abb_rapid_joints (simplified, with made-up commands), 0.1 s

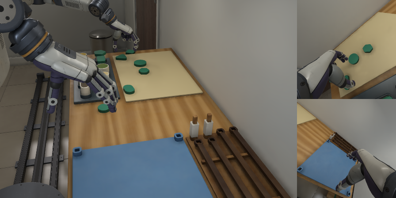R joints 54 116 -37 131 -81 61 -154, 371 -414 273, 0 0 -100, 100 0 0, 96, tips 15 -12 123, 21 106 124, 4 106 125, -13 107 122, -28 104 102. L joints 80 72 -89 106 62 -53 41, 568 359 84, 0 -1 -100, -100 4 0, 74, tips 15 -3 124, 24 -91 125, 7 -91 125, -10 -40 66, -21 -39 59. Torso joints 617. Base. Camera 397 -931 582, 18 84 -51, 98 -21 -1
T_ROB_R: MoveAbsJ [54.3,116.1,-36.7,130.8,-80.9,61.3,-153.8], v10, fine, tool0;
T_ROB_R: g_MoveTo 96.0;
T_ROB_R: Set_thumb [15.0,-12.0,123.1];
T_ROB_R: Set_index [21.1,105.7,124.2];
T_ROB_R: Set_middle [4.0,106.3,125.3];
T_ROB_R: Set_ring [-12.5,106.7,121.6];
T_ROB_R: Set_little [-28.1,104.4,102.2];
T_ROB_L: MoveAbsJ [80.4,72.2,-88.6,106.5,61.9,-53.2,41.1], v10, fine, tool0;
T_ROB_L: g_MoveTo 73.5;
T_ROB_L: Set_thumb [14.9,-2.6,124.4];
T_ROB_L: Set_index [23.8,-91.1,125.1];
T_ROB_L: Set_middle [6.7,-91.3,125.3];
T_ROB_L: Set_ring [-10.1,-40.5,65.8];
T_ROB_L: Set_little [-21.4,-39.2,59.5];
Set_torso [617.5];
Set_base [0.0,0.0,0.0];

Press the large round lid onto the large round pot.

T_ROB_R: MoveAbsJ [54.4,116.2,-36.9,130.8,-80.8,61.1,-153.9], v10, fine, tool0;
T_ROB_L: MoveAbsJ [78.2,63.9,-88.7,97.1,60.5,-51.0,40.2], v400, fine, tool0;
T_ROB_L: g_MoveTo 73.4;
T_ROB_L: Set_thumb [15.0,-3.4,124.4];
T_ROB_L: Set_index [23.8,-90.4,125.1];
T_ROB_L: Set_middle [6.7,-90.7,125.3];
T_ROB_L: Set_ring [-10.1,-40.1,65.9];
T_ROB_L: Set_little [-21.4,-38.8,59.8];
Set_base [0.1,-0.1,0.0];
